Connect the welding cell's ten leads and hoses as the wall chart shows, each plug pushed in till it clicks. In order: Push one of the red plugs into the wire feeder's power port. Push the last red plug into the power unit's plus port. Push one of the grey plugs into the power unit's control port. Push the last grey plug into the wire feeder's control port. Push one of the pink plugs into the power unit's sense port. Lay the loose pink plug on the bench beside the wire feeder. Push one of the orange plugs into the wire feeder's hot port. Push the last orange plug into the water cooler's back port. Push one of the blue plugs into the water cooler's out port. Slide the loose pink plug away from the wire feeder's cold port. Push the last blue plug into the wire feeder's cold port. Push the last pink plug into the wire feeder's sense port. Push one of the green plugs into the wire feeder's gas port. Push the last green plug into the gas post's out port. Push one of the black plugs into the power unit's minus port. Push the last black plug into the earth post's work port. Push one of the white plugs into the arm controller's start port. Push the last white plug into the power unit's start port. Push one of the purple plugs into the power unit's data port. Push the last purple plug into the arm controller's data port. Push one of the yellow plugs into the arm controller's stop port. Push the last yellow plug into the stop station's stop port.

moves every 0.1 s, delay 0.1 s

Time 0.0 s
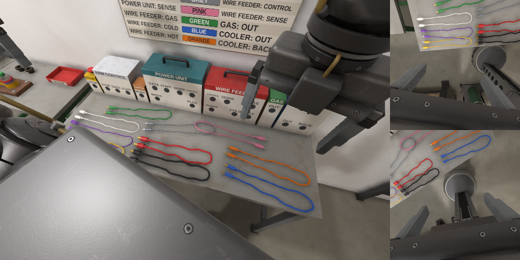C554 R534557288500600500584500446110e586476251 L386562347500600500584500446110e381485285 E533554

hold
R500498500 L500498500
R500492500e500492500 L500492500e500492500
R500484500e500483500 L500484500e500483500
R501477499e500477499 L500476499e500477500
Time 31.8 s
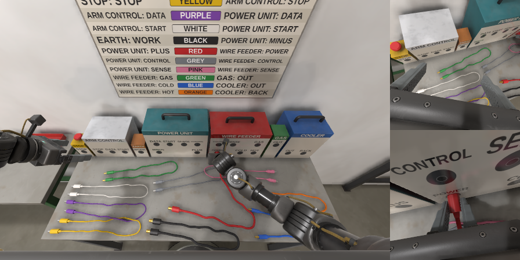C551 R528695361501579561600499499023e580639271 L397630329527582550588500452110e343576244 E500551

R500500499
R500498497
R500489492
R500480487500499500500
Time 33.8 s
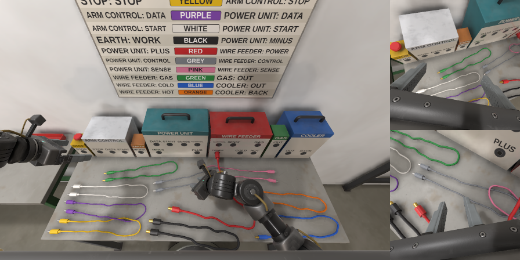C551 R498682316457584534561499579034e573646249 L397630328527582550588500452110e343576243 E500551

R476508473499481498500
R475509472499480499500
R476511473499481499500
R478512474499483499500
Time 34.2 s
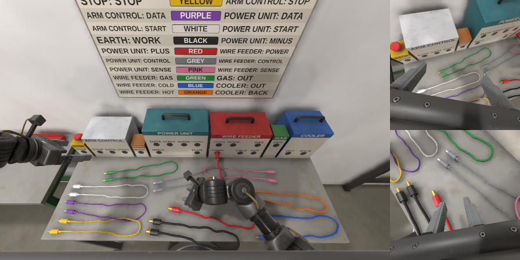C551 R488685305452585520537499593034e568646251 L397630328527582550588500452110e343576243 E500551

R482513479499485498500
R487513485499489499500
R494508493500494500500
R499503497500498500500
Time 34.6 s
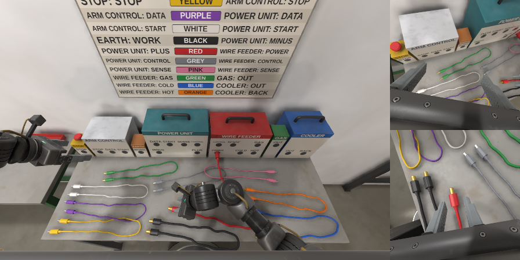C551 R481691297451586510519500598034e566646252 L397630328527582550588500452110e343576243 E500551

hold
hold
R494513501499499500500
R490526502499498500500
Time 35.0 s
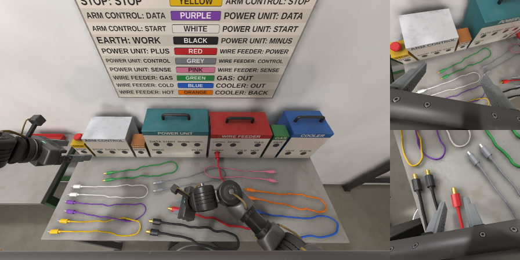C551 R481691297451586510518499598034e566646252 L396630328527582550588500452110e343576243 E500551

R493528502
R498522501
R501516500
R501511499
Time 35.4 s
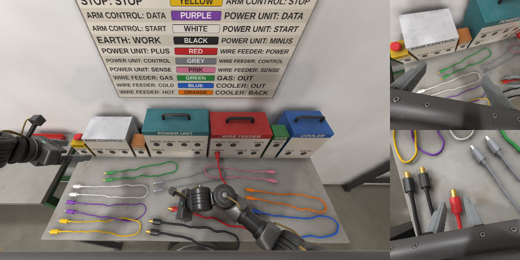C551 R478701297451587508516501599034e566645254 L397630328527582550588500452110e343576243 E500551

R501507500
R500504500
R500502500
hold
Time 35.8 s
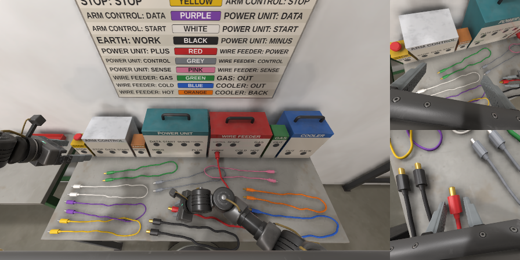C551 R478704298450587508517500599034e567645254 L397630328527582550588500452110e343576243 E500551

hold
R501500500500500500466
hold
hold
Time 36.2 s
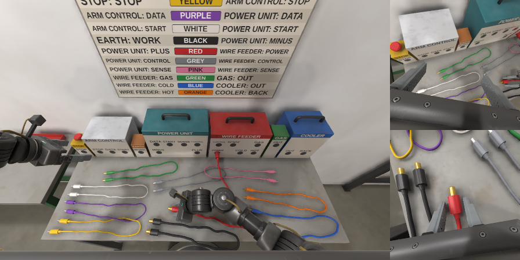C551 R478705297451587508517500599026e567645254 L397630328527582550588500452110e343576243 E500551

hold
R500498500
R500493501
R501487503
R504482508500505500500
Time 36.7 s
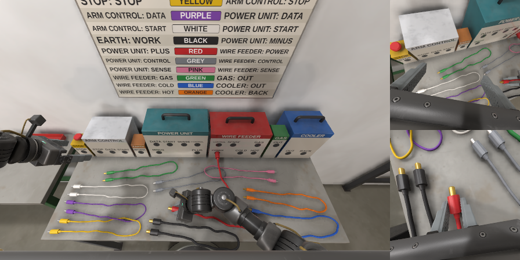C551 R478703297451587508517500599023e567645254 L397630328527582550588500452110e343576243 E500551

R507479513500510500500
R509480517500515500500
R511482521500518500500
R512486523500519500500
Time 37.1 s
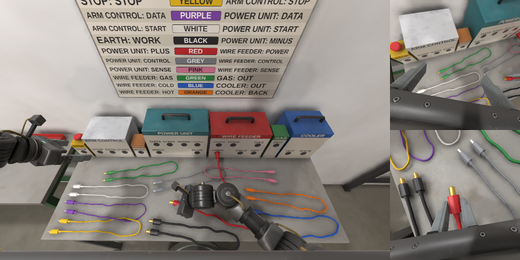C551 R480696302452586514529500596023e567646252 L397630328527582550588500452110e343576243 E500551

R512488524500519500500
R513491524500519500500
R513492524500520500500
R512494524501520499500
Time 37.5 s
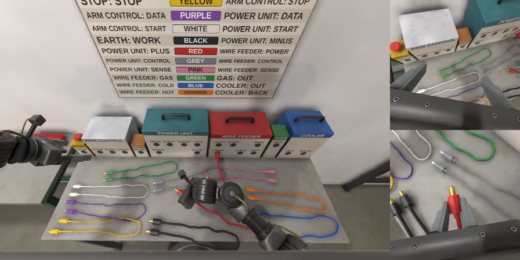C551 R485691312457587526554501584023e567646251 L397630328527582550588500452110e343576243 E500551

R512495524501519499500
R512496524500519500500
R513497523500520500500
R512498523500520500500
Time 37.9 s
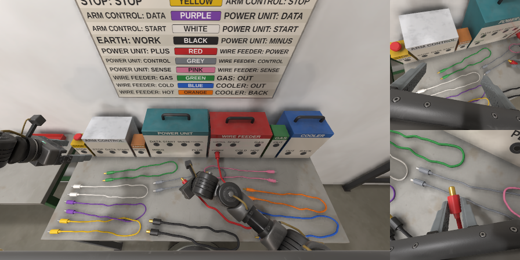C551 R491688323468587538577501564023e570645256 L397630328527582550588500452110e343576243 E500551

R512499524500519500500
R512499524501519500500
R512500525501519500500
R512503525500520500500
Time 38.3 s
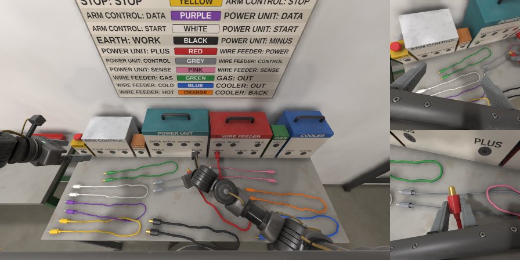C551 R495688332478587545590500543023e571643263 L397630328527582550588500452110e343576243 E500551

R511504525500519500500
R510505526500519500500
R510507526500519500500
R508509524500516500500
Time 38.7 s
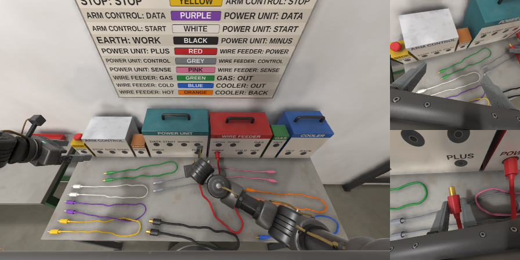C551 R500690343491586549599501517023e568640271 L397630328527582550588500452110e343576243 E500551

R506509520500511499500
R503508516
R501507512
R501504506
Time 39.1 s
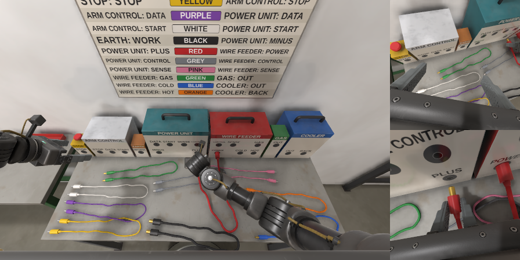C551 R502694352500587550600500500023e561638276 L397630328527582550588500452110e343576243 E500551

hold
hold
hold
hold
